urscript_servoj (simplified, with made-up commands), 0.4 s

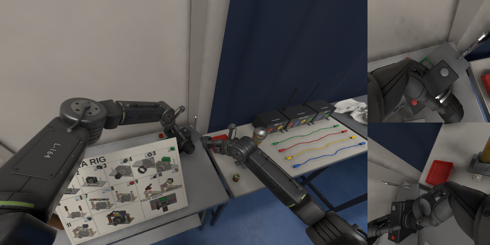R joints 31 30 -45 98 36 -55 128, 574 -56 921, 31 87 -38, 52 -49 -70, 52, tips 13 8 105, 20 72 105, 5 72 105, -9 36 47, -18 35 43. L joints 85 19 -119 61 97 -46 93, 624 86 888, -20 -56 -80, -65 -54 54, 81, tips 13 10 103, 18 -89 104, 3 -90 105, -11 -90 102, -24 -88 86. Torso joints 793. Base. Camera 136 9 1467, 71 8 -70, 11 -99 0
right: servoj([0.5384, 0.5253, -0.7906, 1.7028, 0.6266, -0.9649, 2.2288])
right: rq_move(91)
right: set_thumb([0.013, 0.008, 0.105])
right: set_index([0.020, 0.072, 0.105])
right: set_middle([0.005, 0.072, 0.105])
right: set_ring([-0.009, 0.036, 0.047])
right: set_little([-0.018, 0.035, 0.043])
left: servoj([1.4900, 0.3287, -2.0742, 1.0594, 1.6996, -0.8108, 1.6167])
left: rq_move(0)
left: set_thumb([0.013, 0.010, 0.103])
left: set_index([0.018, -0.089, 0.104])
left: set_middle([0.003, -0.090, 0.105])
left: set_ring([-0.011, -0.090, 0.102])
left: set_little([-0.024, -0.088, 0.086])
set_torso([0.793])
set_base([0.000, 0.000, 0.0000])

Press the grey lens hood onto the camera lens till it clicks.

right: servoj([0.3141, 0.4261, -0.6899, 1.7183, 0.4620, -0.8121, 2.5146])
right: rq_move(138)
right: set_thumb([0.014, 0.032, 0.101])
right: set_index([0.019, 0.060, 0.104])
right: set_middle([0.005, 0.060, 0.103])
left: servoj([1.4894, 0.3284, -2.0740, 1.0580, 1.6999, -0.8109, 1.6159])
left: set_middle([0.004, -0.089, 0.105])
left: set_little([-0.023, -0.087, 0.086])
set_base([0.000, 0.000, 0.0001])
